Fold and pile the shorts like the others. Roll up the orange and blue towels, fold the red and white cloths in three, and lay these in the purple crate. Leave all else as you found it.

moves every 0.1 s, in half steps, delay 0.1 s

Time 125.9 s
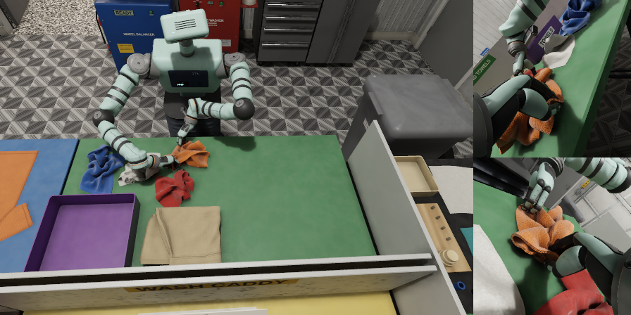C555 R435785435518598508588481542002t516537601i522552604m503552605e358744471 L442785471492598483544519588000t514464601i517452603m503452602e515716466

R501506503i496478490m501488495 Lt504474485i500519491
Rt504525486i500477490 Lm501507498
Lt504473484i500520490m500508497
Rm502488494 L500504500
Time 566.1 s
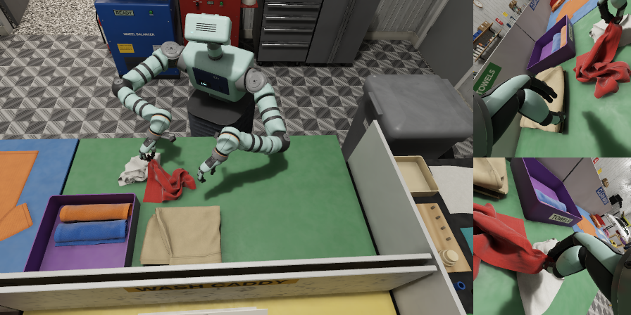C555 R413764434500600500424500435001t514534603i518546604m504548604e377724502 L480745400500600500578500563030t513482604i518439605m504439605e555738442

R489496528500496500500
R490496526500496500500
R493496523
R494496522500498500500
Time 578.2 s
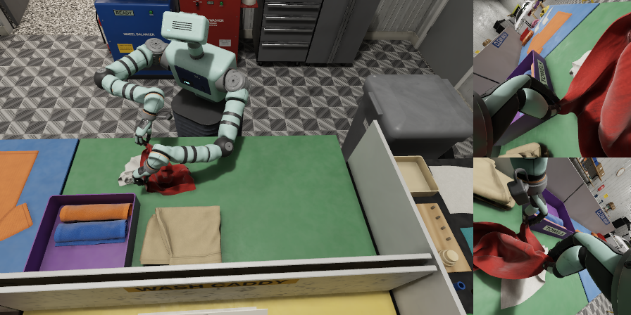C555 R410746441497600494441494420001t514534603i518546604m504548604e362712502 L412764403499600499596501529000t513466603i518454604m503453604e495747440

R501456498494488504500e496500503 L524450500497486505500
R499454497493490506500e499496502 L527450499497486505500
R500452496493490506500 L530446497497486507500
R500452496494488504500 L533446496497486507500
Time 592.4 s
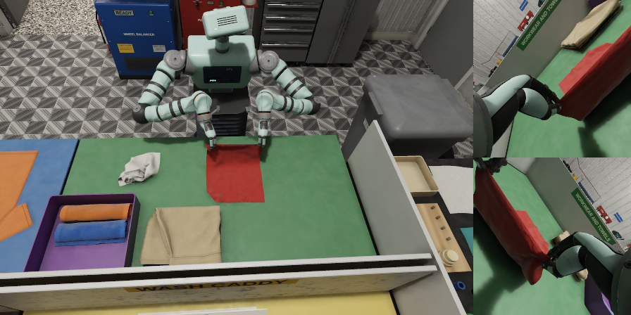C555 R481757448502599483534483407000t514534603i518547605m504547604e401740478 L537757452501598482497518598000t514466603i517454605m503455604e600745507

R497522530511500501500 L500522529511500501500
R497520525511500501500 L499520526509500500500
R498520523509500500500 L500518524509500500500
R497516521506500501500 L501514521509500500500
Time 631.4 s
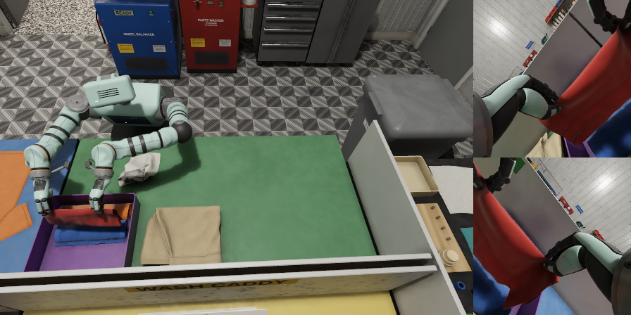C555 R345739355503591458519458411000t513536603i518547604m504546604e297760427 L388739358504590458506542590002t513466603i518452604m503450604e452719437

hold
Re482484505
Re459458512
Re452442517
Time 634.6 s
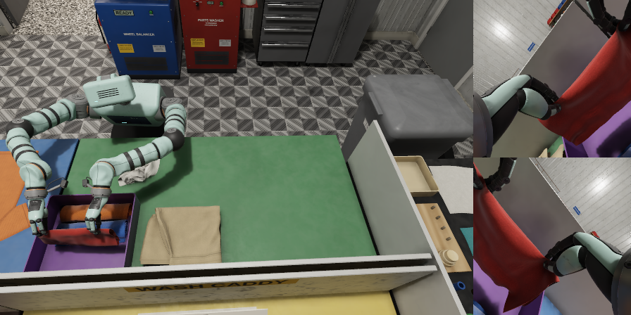C555 R346742336504589454518454413000t513536603i518547604m504546604e293724435 L389742339503589454506546589002t513466603i518452604m503450604e444726432

R503512457494502499500 L503514457496500500500
R503516457 L503518457494500499500
R504518460496500500500 L504518458494500499500
R504520464494500499500 L504520464496500500500
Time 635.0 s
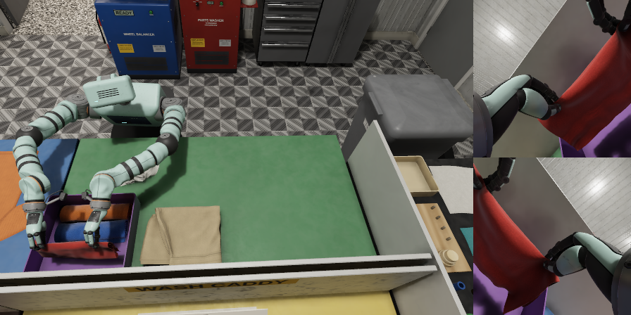C555 R347745326504587451518452414000t513536603i518547604m504546604e301729431 L390745329503587451507549587002t513466603i518452604m503450604e437730429

R503522470494500499500 L503520470494500499500
R502524477496500500500 L503524475
R502526481496500500500 L502526481496500500500
R501528485496500500500 L502526486496500500500
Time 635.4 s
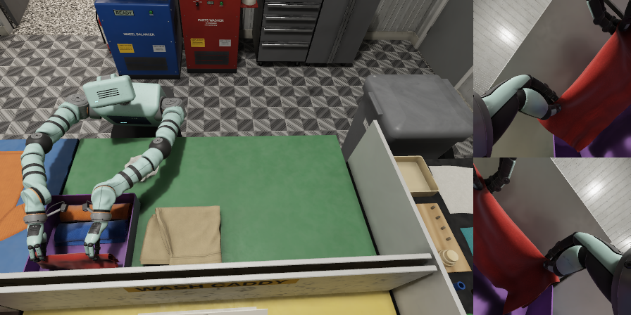C555 R347751318504586449518449416000t513536603i518547604m504546604e309735428 L390751321504586449507551586002t513466603i518452604m503450604e430736427

R501526489496500500500 L503528488496500500500
R501526494496500500500 L502526492496500500500
R501522498 L501522498
R501510503 L503512504
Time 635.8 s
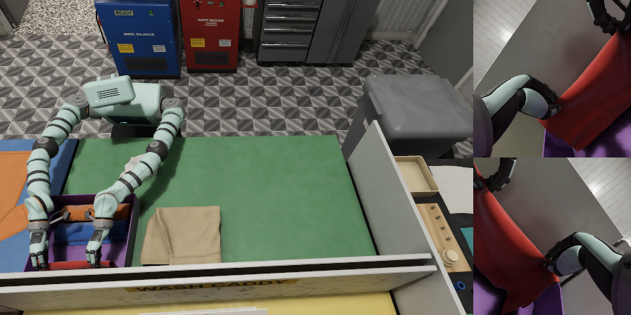C555 R347758314504584446518447417000t513536603i518547604m504546604e313740426 L391758317504584446507554584002t513466603i518452604m503450604e426740427

hold
hold
R499498511
hold
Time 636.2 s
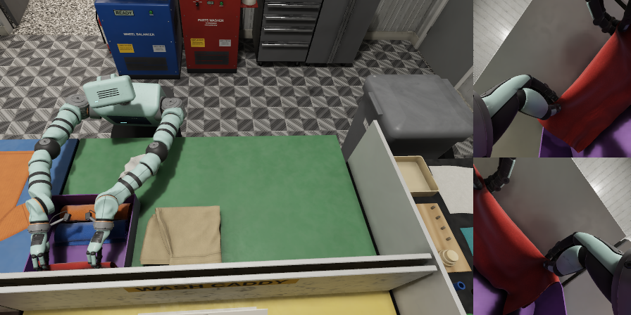C555 R348759314504584446518446418000t513536603i518547604m504546604e315741426 L391759317504584446507554584002t513466603i518452604m503450604e426741426

R500498509
hold
hold
R499496511 L502496510
R500496513 L501496512
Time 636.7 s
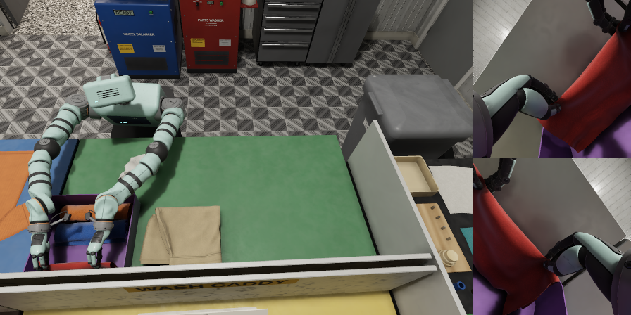C555 R348759314504584446518446417000t513536603i518547604m504546604e315741426 L391759317504584446507554584002t513466603i518452604m503450604e426741426

hold
hold
L503498508
hold
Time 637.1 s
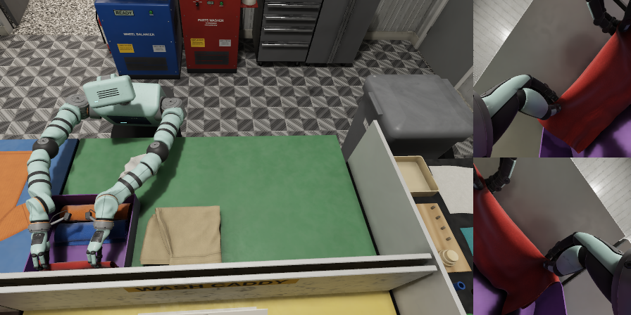C555 R347759314504584446518446418000t513536603i518547604m504546604e313741426 L391759317504584446507554584002t513466603i518452604m503450604e427741426

hold
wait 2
R499502511 L500502509
R499506513502500501500 L501506512502500501500
R499508513504500500500 L502508514504500500500
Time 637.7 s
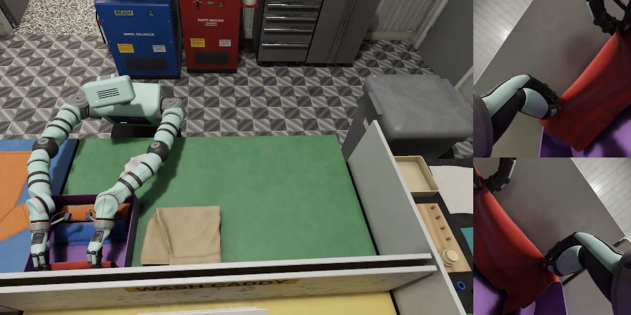C555 R347759315504584446518446418000t513536603i518547604m504546604e313741426 L391759317504584446507554584002t513466603i518452604m503450604e427741426

R499508515504500500500e502500501 L502508514504500500500
R500508518504500500500 L501508516504500500500
R499506522504500500500 L502506519504500500500
R500506524506500501500 L501506522506500501500e506498501
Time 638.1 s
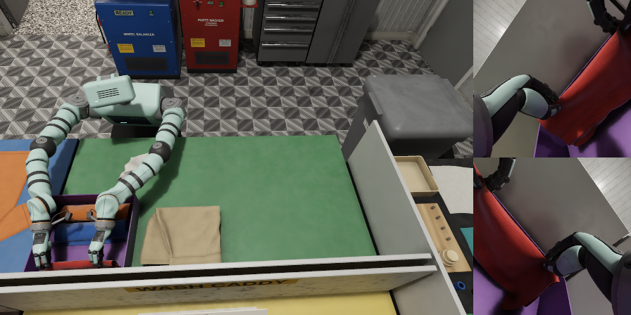C555 R347762316504586449518449416000t513536603i518547604m504546604e311740427 L391761319504586449507551586002t513466603i518452604m503450604e429741426

R500504524506500501500 L500506524508500502500e506496501
R499504526506500501500 L500504524508500502500
R499504526508500502500 L500504524508500502500
R499504526509500500500 L500504524509500500500
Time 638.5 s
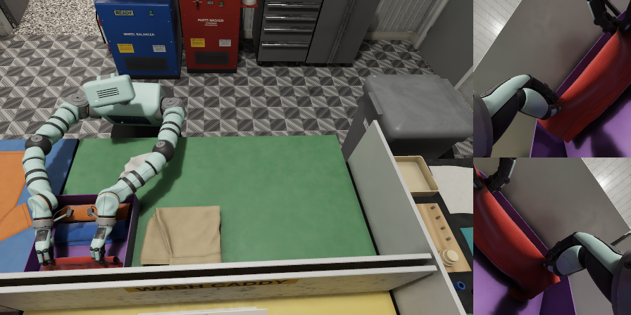C555 R347764320504588453518453414000t513536603i518547604m504546604e306738427 L390763323503588453506546588002t513466603i518452604m503450604e433740427

R499504526509500500500 L499506526509500500500
R500506524509500500500 L500506524509500500500
R498506523508500502500 L502506523508500502500
R498508523508500502500 L500508524508500502500
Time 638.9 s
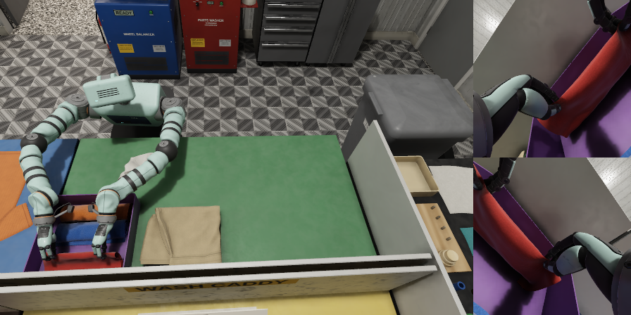C555 R347765325504591459518459411000t513536603i518547604m504546604e302737428 L390765328503591459506541591002t513466603i518452604m503450604e436739427

R501510522511500501500 L499510522509500500500
R499512522511500501500 L500510520509500500500
R500512520509500500500 L501512521509500500500
R500512520506500501500 L500512520508500502500
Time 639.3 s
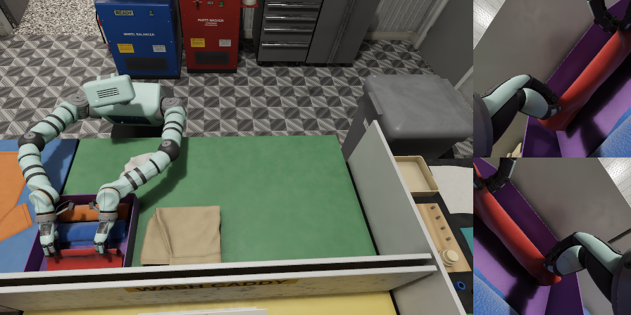C555 R346768329503594465518465408000t513536603i518547604m504546604e300736429 L390768332503594465506535594002t513466603i518452604m503450604e439739427

R500512518508500502500 L500512518508500502500
R499512517508500502500 L500512518508500502500
R501510516507500499500 L501512516507500499500
R499510515507500499500 L500510513507500499500
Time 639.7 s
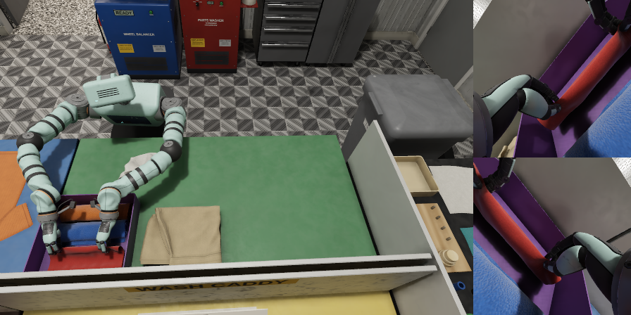C555 R346772332502596471519471406000t513536603i518547604m504546604e298736429 L390772335502596471506529596002t513466603i518452604m503450604e441740427

R499510513506500501500 L499510513506500501500
R499510513506500501500 L500508513504500500500
R500508513 L501508512504500500500
R501506512504500502500 L499508511504500500500
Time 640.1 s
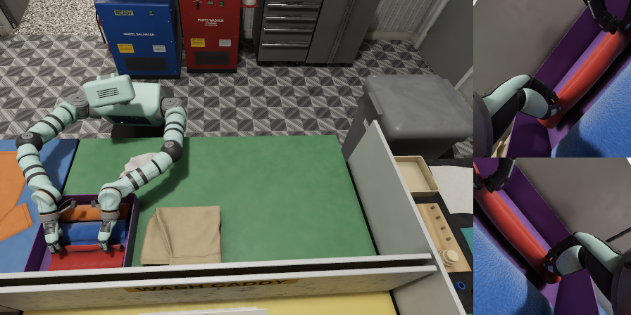C555 R346775335502597476518476405000t513536603i518547604m504546604e297737429 L390775338502597475506525597002t513466603i518452604m503450604e441740427

R500506509504500502500 L500506509504500502500
L501502507502500501500
hold
hold
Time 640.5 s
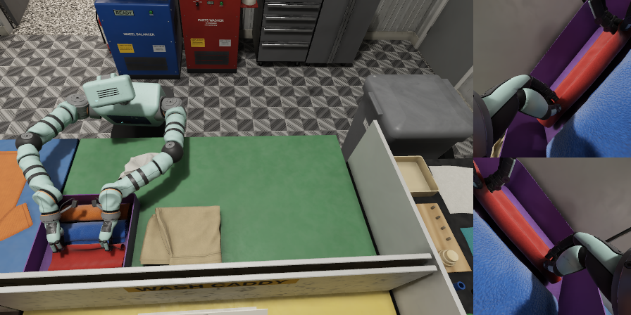C555 R346777336501597478519478404000t513536603i518547604m504546604e297737430 L390777339501597478506522597002t513466603i518452604m503450604e442741427

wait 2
R501498503 L500496500
R500498500
hold
L501498503
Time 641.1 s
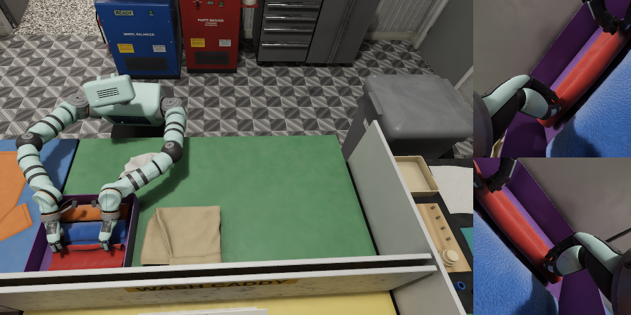C555 R346777336501597478519478404000t513536603i518547604m504546604e297738429 L389777339502597478506522597002t513466603i518452604m503450604e441741427

R501496503
hold
R500498504 L500498504
R500504509498500499500 L501502507
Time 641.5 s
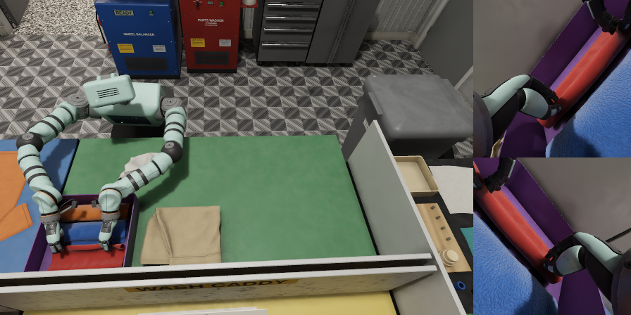C555 R346777336501597478519478404000t513536603i518547604m504546604e298738429 L389777339502597478506522597002t513466603i518452604m503450604e441741427

R501506512 L501506512497500501500
R500508513498500499500 L500508513e504502500
R499506511 L499506511498500499500
R500498509 L500498509
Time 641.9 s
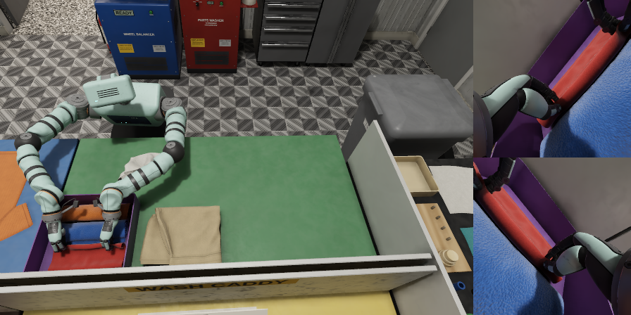C555 R346779337502597476519477405000t513536603i518547604m504546604e296738430 L389779340501597476506524597002t513466603i518452604m503450604e443741427

R499492506i499495499 L501492507
R501490507t500502499i499497499m500500501 L501490507
R500492509t500496501i500501500m500503501 L501492507t501495498
R500492509t500493502i500503501m500504501 L499492506t500498499i499502499m500501500
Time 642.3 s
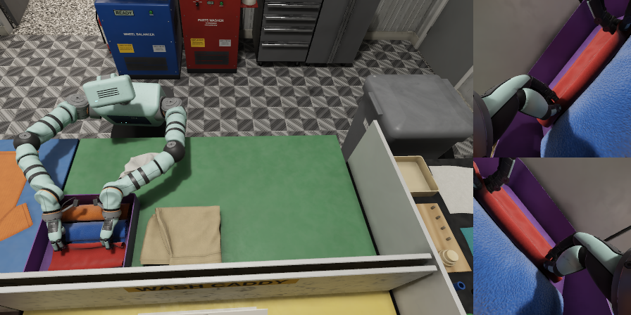C555 R346778338502597476519476405000t513535603i517547605m504546605e295738430 L389778341502597476506524597002t513466603i518452604m503450604e444740427

R499490506504500500500t500491501i500506501m500506500 L499490506504500500500t500505501i499498501m500498501
R500484504511500501500m500504500 L501484507513500501500t500507502i500496501m500497501
R501480507517500501500m500503500 L501478507517500501500t500510502i500493501m500495501
R501478507517500501500t500497500i500503500m500503500 L501476507517500501500t500507500i500495500
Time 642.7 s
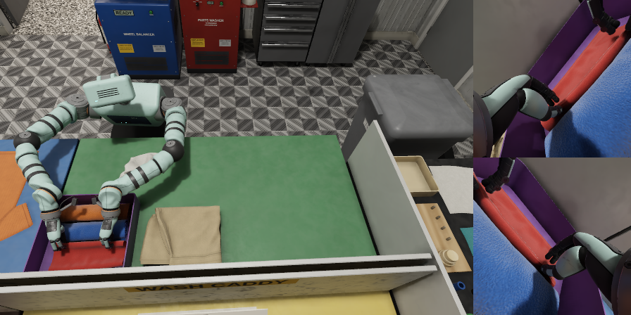C555 R346776339502598482519482403013t513527604i517552605m504552605e295737430 L389776342501598482505518598010t513471604i518449605m503448605e443739427

R500474509511500501500t500496500i500504500m500504500 L500476509511500501500t500504500m500497500
R500468509500500500500t500495500i500505500m500505500 L500470509500500500500t500504500i500496500m500496500
R499462511494500499500e500482504 L500460509494500499500
R499458511491500500500t500495500i500505500m500505500 L499458511491500500500t500505500i500495500m500495500
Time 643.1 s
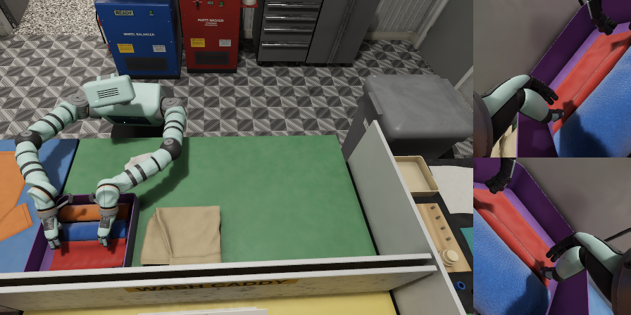C555 R346771340501599487519487403022t513522604i517557605m504557605e298735430 L389771343501599487506513599022t513478605i518444605m503443605e441737428

R500456513493500501500 L500458513492500498500t500503500i500497500m500497500
R499454515496500500500t500496500i500503500m500504500 L502454514496500500500t500504500i500496500m500496500
R499450517t500496500i500503500m500503500 L499450517497500501500t500503500
R499446517498500499500 L499448517t500503500i500497500m500497500
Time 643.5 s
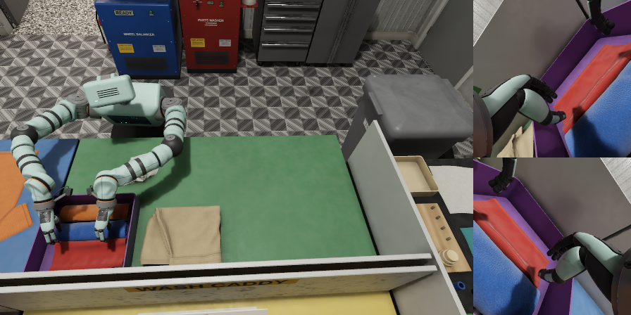C555 R346762342501598483519483403031t513518604i517561605m503562605e296729432 L389762345501598483506517598030t513482605i518439605m503439606e443733429

R500446520t500497500i500502500m500502500 L500446518498500499500t500503500i500498500
R500446520497500501500 L500446520498500499500m500498500
R500448518497500501500t500498500i500502500m500502500 L500446520t500503500i500498500m500498500e492478507
R500446518498500499500 L500448518498500499500e492476507
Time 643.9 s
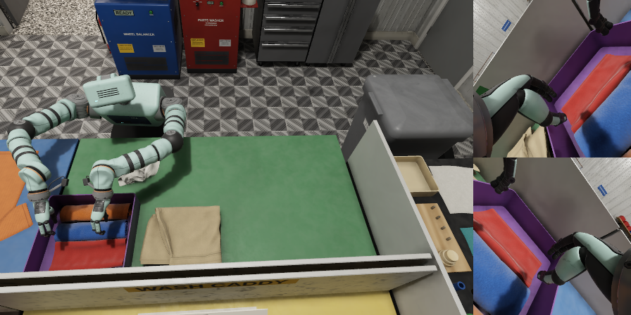C555 R345750346501598481519481404036t512515604i518563605m503564605e294725435 L389750349501598481506519598036t512485605i518436605m503436606e443728431

R499456515 L499456515
R498474508 L500474509
hold
R501498503
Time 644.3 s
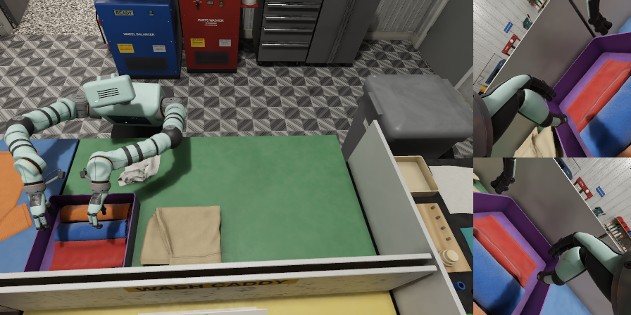C555 R345743348502598481519481404039t512514604i518565605m503565605e294721436 L389743351502598481506519598039t512487605i518435605m503435606e442723433

hold
R502492505 L500492504497500501500
R501476507497500501500e508498497 L500476509e494500499
R500458509e511492496 L500458509e488490503
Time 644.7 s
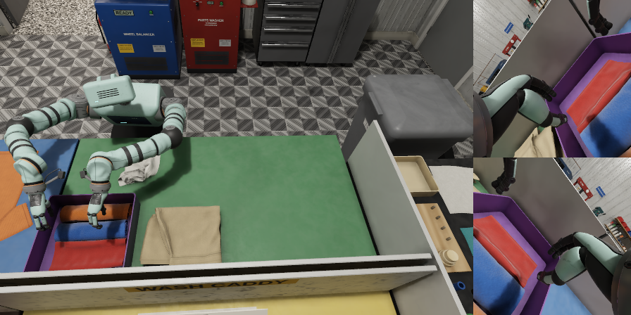C555 R345743348502598481519481404039t512514604i518565605m503565605e294721436 L388743351501598480506520598039t512487605i518435605m503435606e442723433

R500446509498500499500e518484500 L500446509498500499500e479482508
R500442509498500499500e524480500 L502442510e474478508
R500454504e526482501 L500454504e474480508
R502470501e524486500 L500470500e477486507
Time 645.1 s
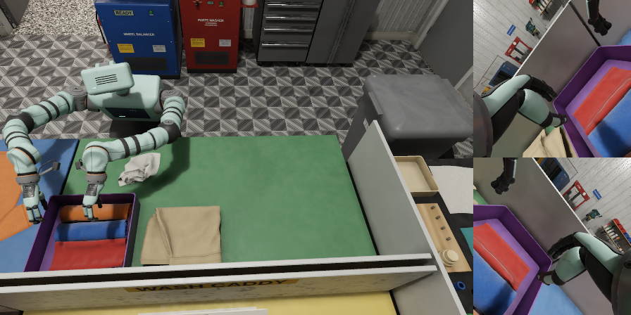C555 R345730349502598479519479404039t512514604i518565605m503565605e296716437 L388730352502598479506521598039t512487605i518435605m503435606e440718435

R501466498e525480503 L501466498499500502500e478480509
R501460503e526474506 L501460503e479472512
R501464507e524478505 L501464507e477474511
R500468504e526480506 L502468505e474476512
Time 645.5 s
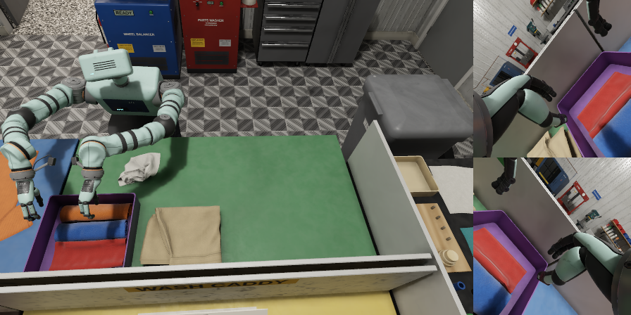C555 R345723349502598479519479404039t512514604i518565605m503565605e300711439 L388723352501598479506521598039t512487605i518435605m503435606e436712437

R500464500e534474507 L502464501e466472515
R500462500e540470508 L502462501e461468517
R502466501e542470509 L502466501e458466518
R502472501500500500500e544472510 L502472501501500498500e456466519
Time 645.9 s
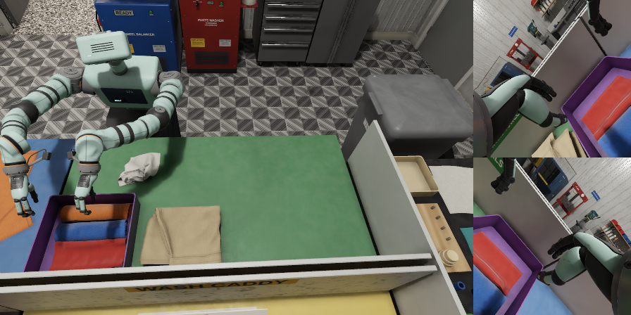C555 R345715348502598479519479404039t512514604i518565605m503565605e306704441 L388715351501598479506521598039t512487605i518435605m503435606e431705440

R500486500502500501500e541482506 L500486500e459478516
R500500500e530500501 L500500500500500500500e471496506
R500506500e518510495 L502506501e485506499
L502500501500500500500e491502500
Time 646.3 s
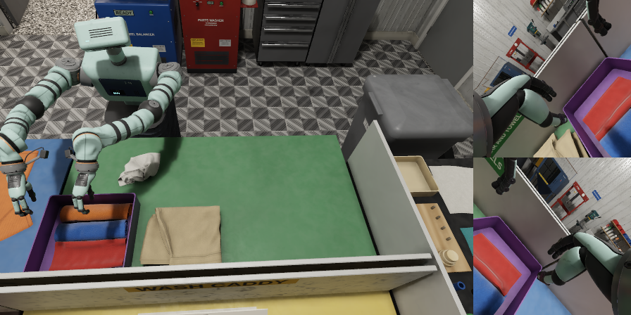C555 R345714348502598480519480404039t512514604i518565605m503565605e312700443 L388713351501598480506520598039t512487605i518435605m503435606e424700443

Le491498500
hold
hold
B495506501
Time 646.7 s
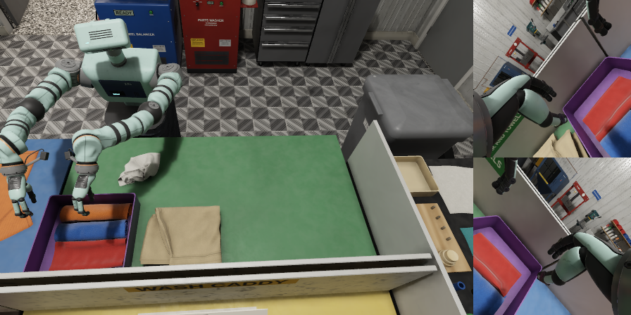C555 R345714347502598480519480404039t512514604i518565605m503565605e312701442 L388714350501598480506520598039t512487605i518435605m503435606e424700443

B487517502
B478529503
B471537504
L516490518 B466543505
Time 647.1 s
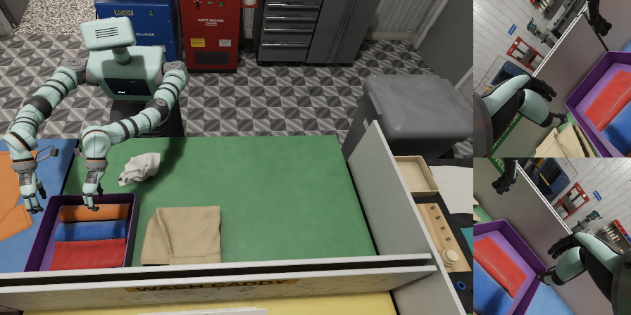C555 R354714353502598480519480404039t512514604i518565605m503565605e319701447 L397714356502598481505519598039t512487605i518435605m503435606e432701449

B464546505
R495500506 L498500508 B465544505
B469540504
R496500500 L496500500 B475532504
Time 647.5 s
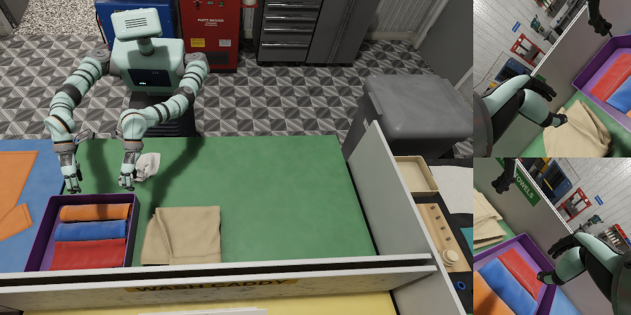C555 R378713370502598480521480404039t512514604i518565605m503565605e340701462 L422713374502598480504520598039t512487605i518435605m503435606e452701465

B483522503
B492510501
hold
R487502499
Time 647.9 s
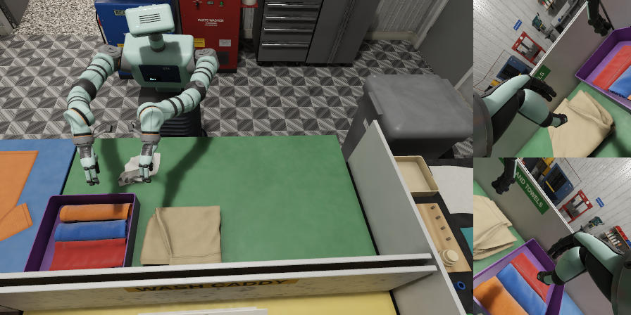C555 R388713376502598480522480404039t512514604i518565605m503565605e351701469 L431713380501598480503520598039t512487605i518435605m503435606e462700474

hold
hold
hold
hold
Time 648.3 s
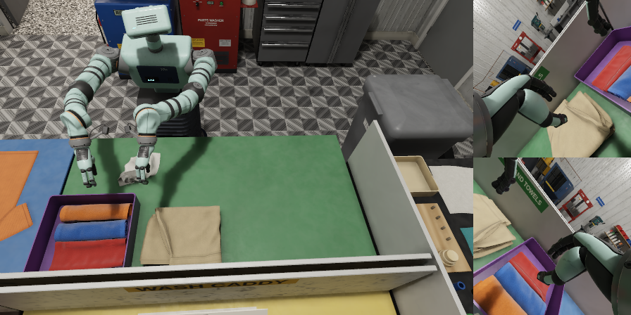C555 R386714375502598480522480404039t512514604i518565605m503565605e351701469 L429714379502598480503520598039t512487605i518435605m503435606e463700473

hold
hold
R496506514502498501500 L495510520
R496514527502494501500 L493520539502500501500m500499500
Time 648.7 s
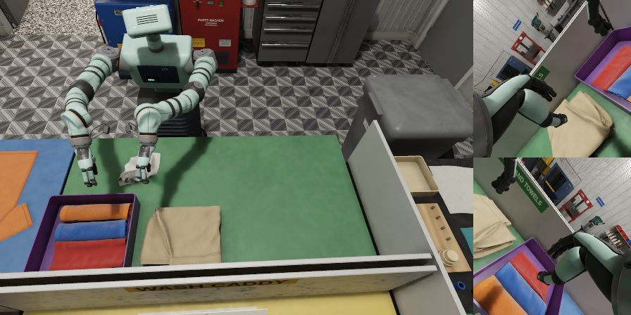C555 R386714376502598480522480404039t512514604i518565605m503565605e351701469 L429714380502598480503520598039t512487605i518435605m503435606e463700473

R495520535502492501500 L492530549504500500500
R493522539504490502500t500501500i500499500 L490534555504500500500i500499500
R492526540506490501500m500499500 L485538559506500501500
R492528540506488501500m500499500 L484542563506498501500t500501500
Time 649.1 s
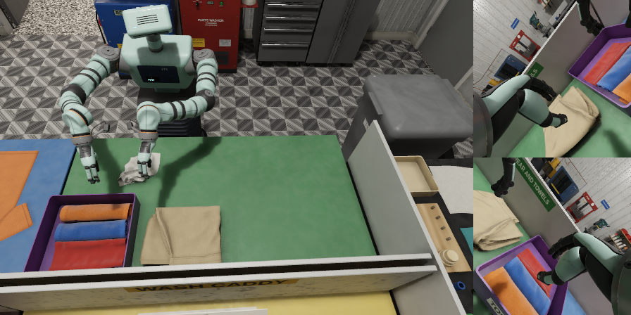C555 R385719382502598482528483406038t512514604i518564605m503565605e340707469 L427721390502598482503518598040t512487605i518435605m503434606e473709472

R490530544506488501500t501504500i500497500m500498500 L484544567506498501500
R489534546505488503500t500500501i500499500m500499500 L485546570508500502500i500499500m500499500
R490536549505488503500t500500501m500499500 L481550573508500502500
R490536549506486501500t500500501i500499500 L480552575509500500500e520530505
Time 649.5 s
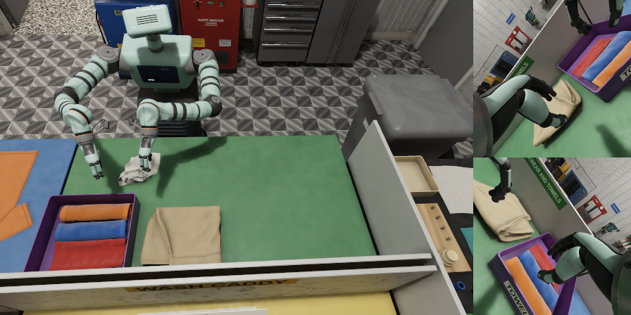C555 R383727392502599486536486408035t513516605i517563605m503564605e330714471 L423731404501599486502514599041t512487605i518434605m503434606e481718472

R489536548506486501500t500501500i501500500m500499500 L481552577509500500500e518524504
R488536549508486502500i500499500 L481552577508498502500t500501500
R490536550508486502500 L482552576508498502500
R490536549505486503500t500501500m500499500 L480552575507500499500i500499500m500499500
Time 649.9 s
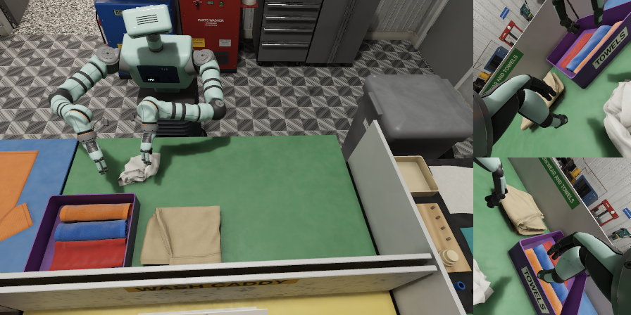C555 R380736402502600491546491412034t513516605i518562605m503563605e320720475 L418743420500600490501510600042t512488605i518434605m503433606e485724473

R491536547505488503500 L480550575507500499500
R492534545508488502500m500499500 L482548571508500502500t501501500
R493530543508488502500 L484546567508500502500
R492528540505488503500t500501500i500499500m500499500 L485544564506500501500i500499500
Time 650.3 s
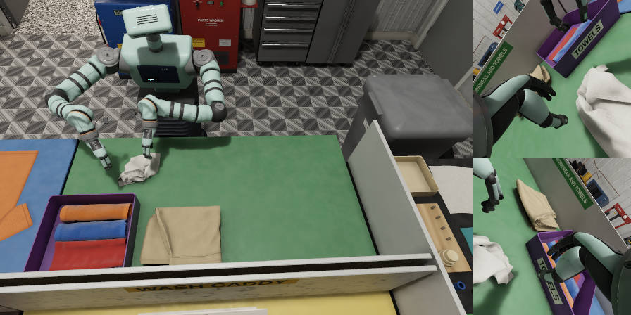C555 R378744412501600495554495416032t513517605i518562605m503562605e313724479 L414755436500600495501505600043t513488605i518433605m503432606e486728474

R493528539504488500500 L486540558506498501500
R493524534504490500500 L487534551
R494522531504492502500 L489528548504500500500
R497518525504494502500 L492524540504500500500
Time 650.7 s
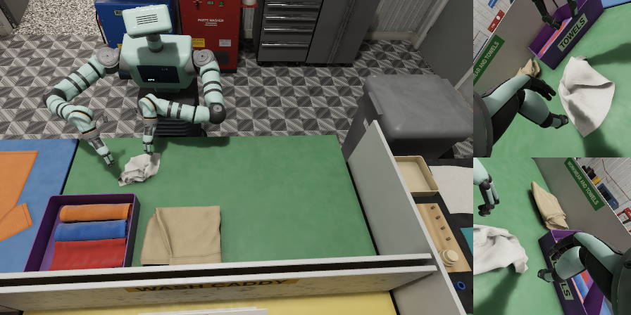C555 R376750419501600498560498420031t513518605i517561605m504561605e307728484 L411763446500600498500502600044t513489605i518432605m503432606e485731474

R499508515 L496512522
R501500507502498501500
R501496503 L501498503
hold
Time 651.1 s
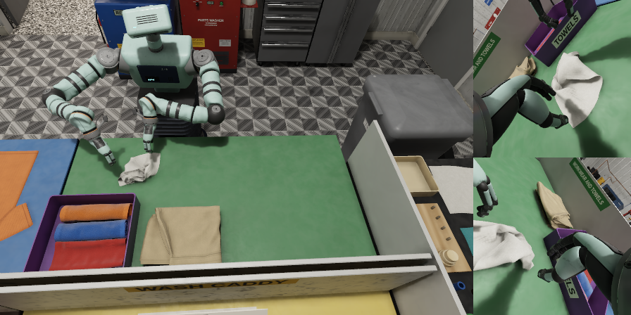C555 R375753422500600500563500422031t513518605i517561605m504561605e305729485 L410767452500600500500500600044t513489605i518432605m503432606e484732474

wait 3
R504496502 L504496502
Le501510503
hold
hold
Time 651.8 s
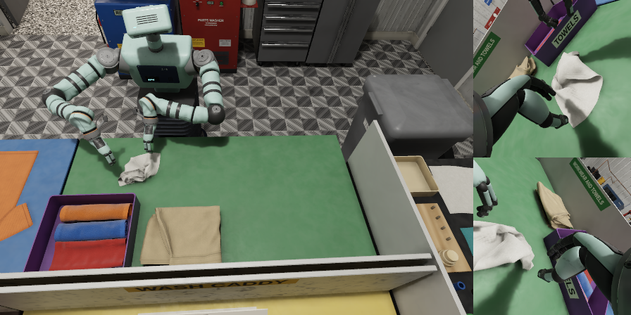C555 R375753422500600500563500422031t513518605i517561605m504561605e306729485 L410767451500600500500500600044t513489605i518432605m503432606e484733474

R505498503501492503500 L514494507
R509498504502482505500 L528492511
R514498507501476507500 L540490514
R515498509503472508500t500499499i500501500m500501500 L545490517
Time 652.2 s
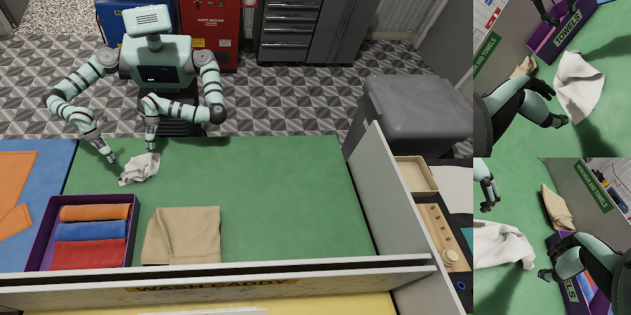C555 R376753422498600501568502427031t513518605i517561605m504561605e307729484 L413766452500600500500500600044t513489605i518432605m503432606e487732475

R515498509505470509500 L550488517
R516500508504470511500 L548488516
R514500507503474508500 L540492514e535502514
R512500508502478505500 L528494511e525506512
